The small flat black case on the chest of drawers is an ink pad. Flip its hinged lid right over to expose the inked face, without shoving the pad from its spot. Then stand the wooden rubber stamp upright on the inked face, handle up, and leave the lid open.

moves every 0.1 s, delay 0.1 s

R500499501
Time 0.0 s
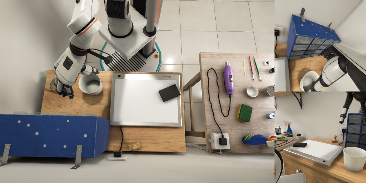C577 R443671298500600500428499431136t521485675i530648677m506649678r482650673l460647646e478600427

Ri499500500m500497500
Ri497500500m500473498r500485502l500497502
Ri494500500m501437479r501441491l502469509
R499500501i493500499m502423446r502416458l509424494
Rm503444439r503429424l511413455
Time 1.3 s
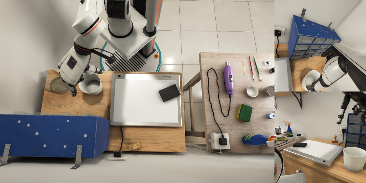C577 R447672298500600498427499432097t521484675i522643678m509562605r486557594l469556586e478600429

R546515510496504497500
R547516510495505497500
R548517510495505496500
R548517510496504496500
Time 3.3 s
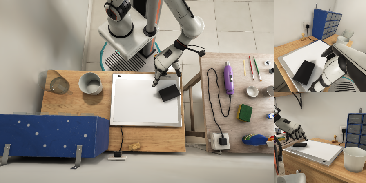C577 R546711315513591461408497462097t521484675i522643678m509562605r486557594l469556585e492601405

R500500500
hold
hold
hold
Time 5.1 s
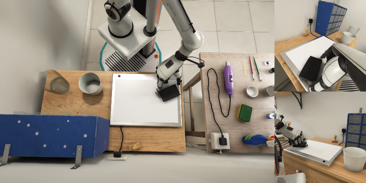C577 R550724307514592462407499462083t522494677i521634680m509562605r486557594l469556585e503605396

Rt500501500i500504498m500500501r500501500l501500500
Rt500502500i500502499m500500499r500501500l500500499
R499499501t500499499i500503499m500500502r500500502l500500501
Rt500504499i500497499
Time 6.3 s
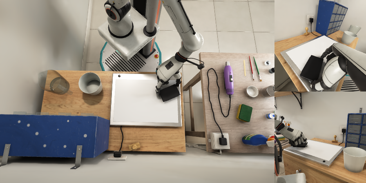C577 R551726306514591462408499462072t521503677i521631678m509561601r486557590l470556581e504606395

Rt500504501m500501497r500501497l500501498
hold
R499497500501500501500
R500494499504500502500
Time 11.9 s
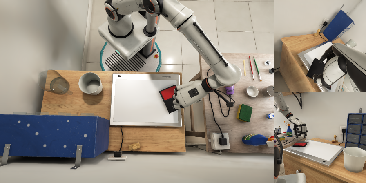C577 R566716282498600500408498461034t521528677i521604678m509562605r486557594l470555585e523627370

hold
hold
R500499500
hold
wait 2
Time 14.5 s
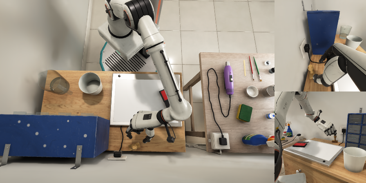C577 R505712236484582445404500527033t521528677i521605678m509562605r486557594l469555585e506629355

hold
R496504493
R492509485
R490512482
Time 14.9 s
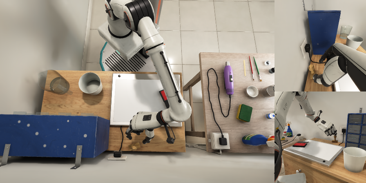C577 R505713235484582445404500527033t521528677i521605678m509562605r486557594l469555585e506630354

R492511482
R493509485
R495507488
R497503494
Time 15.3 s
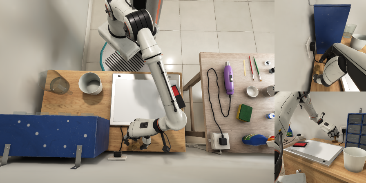C577 R501719226484582446404500527033t521528677i521605678m509562605r486557594l469555585e505637348

hold
hold
Rt500504500i500497500
Rt500506500i500495500
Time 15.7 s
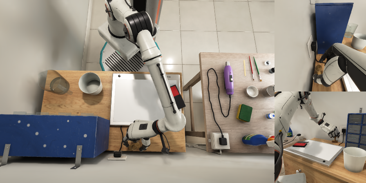C577 R501719225484582445404500527033t521528677i521605678m509562605r486557594l469555585e505639347

Ri500495500
Rt500505500i500495500
Rt500504500i500495500
Rt500504500i500495500
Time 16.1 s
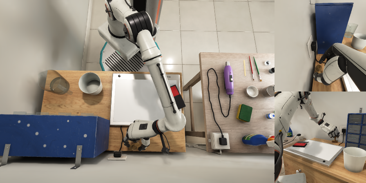C577 R501719225484582445404500527024t521535677i522599678m509562605r486557594l469555585e505638347

Rt500504500i500495500
Rt500505500i500495500
Rt500505500i500495500
Rt500505500i500495500
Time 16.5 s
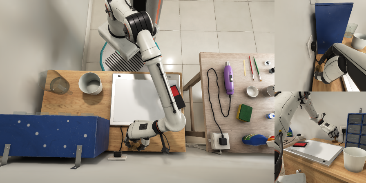C577 R501719225484582445404500527016t522540677i522593678m509562605r486557594l469555585e505638347

Rt500505500i500494500
Rt500501500i500498500
Rt500506498i500494498m500500499r500500499l501500499
Rt500511496i501488496m500500495r500500496l501500496
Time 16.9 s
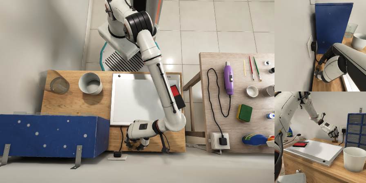C577 R501719225484582445404500527012t522543677i522590679m509562605r486557594l469555585e505638347

Rt501516495i502485495
Rm500500495r500500496l501501496
R499499501m500500495r500500496l501501496
Rr500500496
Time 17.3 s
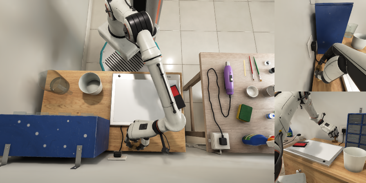C577 R501719225484582445404500527010t521544676i522589678m509562600r486557589l470556580e505638347

Rm500500496r500501496l500501497
Rm500500496r500501496l500501497
hold
Ri502486496m500500496r499501496l500501497
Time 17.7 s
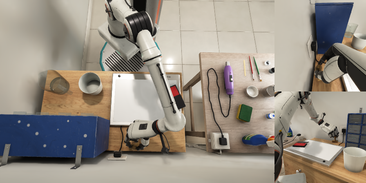C577 R501719225484582445404500527010t521544676i522589678m509562595r486557585l470557577e505638347

Rm500500496l500501497
hold
Rm500501497r500502498l500501498
hold
hold
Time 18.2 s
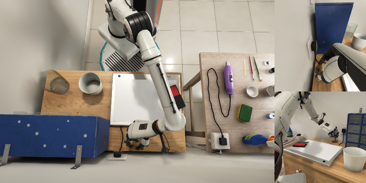C577 R501719225484582445404500527011t521544676i522589678m510563589r486559580l469559573e505638347

R500489502m500501500r499502499
R501477503
R504464507
R509459513500499500500
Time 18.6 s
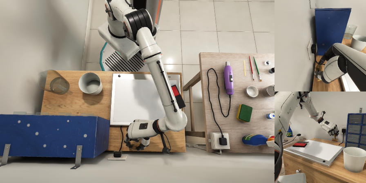C577 R501713226484582445404500527011t521544676i522589678m510564589r485561579l469559572e505637348

R517466525500498500500
R523480536500498500500
R527491541
R529497543500499500500
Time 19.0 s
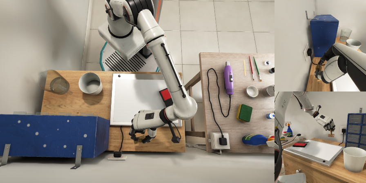C577 R509701237486582444403500524011t521544676i522589678m510564589r485561579l469559572e505626357

R529500543501499500500
R529500543501499500500
R529500543501499500500
R529501544501498500500
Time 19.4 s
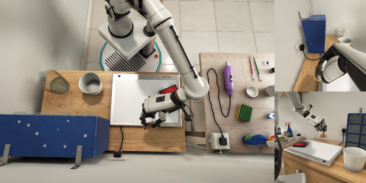C577 R521700253487582444403500522011t521544676i522589678m510564589r485561579l469559572e507619368

R529500544
R528500543501499500500
R528500542501499500500
R528501543501499500500
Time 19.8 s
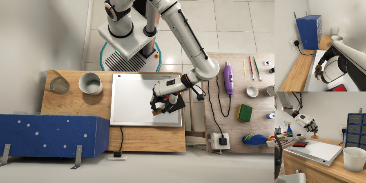C577 R535700274489582443402500520011t521544676i522589678m510564589r485561579l469559572e509614378

R529501543501498500500
R528502542
R525507538501499500500
R521512532501499500500
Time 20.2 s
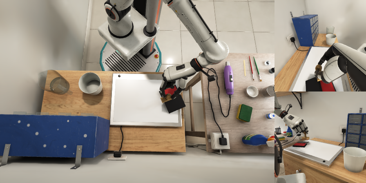C577 R547701292490582443402500517011t521544676i522589678m510564589r485561579l469559572e512612386

R516515524501499499500
R510514515501499499500
R504508507
R500503503
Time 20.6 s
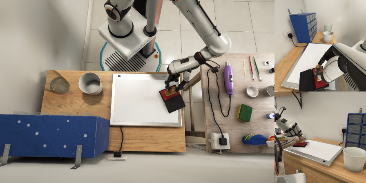C577 R554707301491582443401500516011t521544676i522589678m510564589r485561579l469559572e515612389

R499500501
hold
hold
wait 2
R498500499
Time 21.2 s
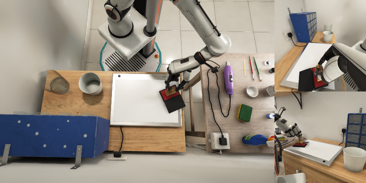C577 R554707301491582444401500516011t521544676i522589678m510564589r485561579l469559572e516613389

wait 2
R499499501
hold
R499500500
R499503500
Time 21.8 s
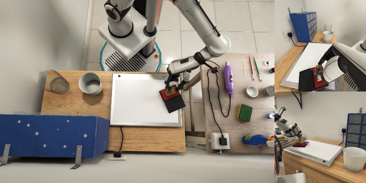C577 R554708301491582444401500516011t521544676i522589678m510564589r485561579l469559572e516613388

R499505500
R498505500
R498504500
R499502500
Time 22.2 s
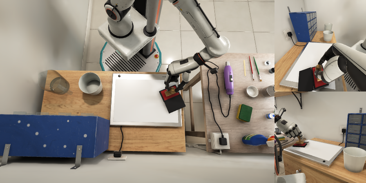C577 R554709301491582444401500516011t521544676i522589678m510564589r485561579l469559572e516613388

R500501500
R499501500
R499502501
R499499500
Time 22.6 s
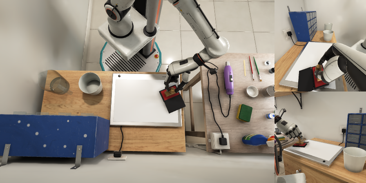C577 R554711301491582444401500516011t522544676i522589678m510564589r485561579l469559572e517613388

R499499500
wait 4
Rt500509498i501491498
Rt500501500i500498500
Rt500499500i500501500
Rt500499500i500501500
Rt500498500i500502500
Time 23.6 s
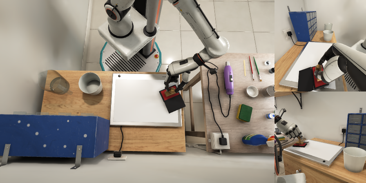C577 R554710301491582444401500516014t522542677i522590678m510564589r485561579l469559572e517613388

Rt500498500i500502500
Rt500492500i500508500m500498504r500498503l501498503
Rt500492500i500508500m500497506r500499505l500498505
Rm499498511r501495507l501497508
Rm499499510r500498508l501498507
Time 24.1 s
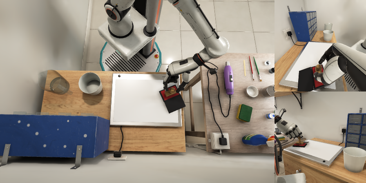C577 R554711301491582444401500516024t521534677i522599678m510561594r485559583l469557576e517613388

Rm499501509r500500506l501500504
Rm500500503r500501505l501500502
R499496501t500496500i499503500m500501503r500500503l501500503
R499487501t500491500i499509500r500500503l500500502
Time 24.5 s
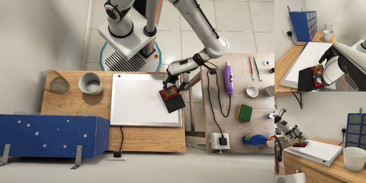C577 R554711301491582444401500516026t521533676i522600678m509561603r486558591l470556582e517613388

R499477500t500486500i499514500r500500502l500500502
R499470500t500483500i500517499m500500501
R499465500t500482500i500517499
R499460500t500482500i500517500
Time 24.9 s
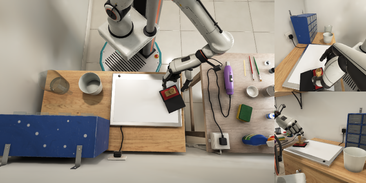C577 R554700301491582444401500515051t521517677i521617678m509562605r486558593l469556584e514611390

R499460500t500482500i500517500
R499468500t500483500i500517500
R499478500t500482499i500512500
R499490500i500511498
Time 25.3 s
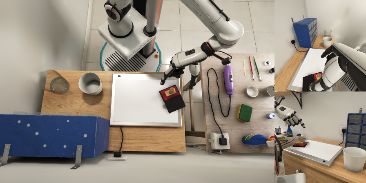C577 R554685301492583444401500515086t521494677i521640678m509562605r486558593l469556584e510609392

hold
hold
hold
hold
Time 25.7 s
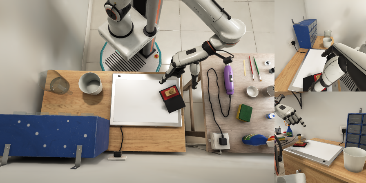C577 R554683301491582444401500516097t521485675i521644677m509562605r486558593l469556584e510608393

hold
hold
hold
hold
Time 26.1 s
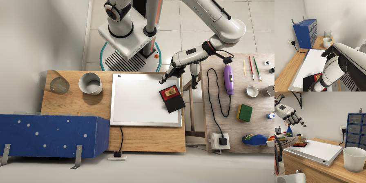C577 R554683301491582444401500516097t521485675i521645677m509562605r486558593l469556584e510608393

hold
hold
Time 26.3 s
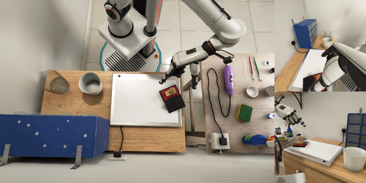C577 R554683301491582444401500516097t521485675i521645677m509562605r486558593l469556584e510608393

hold
hold
hold
hold
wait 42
done
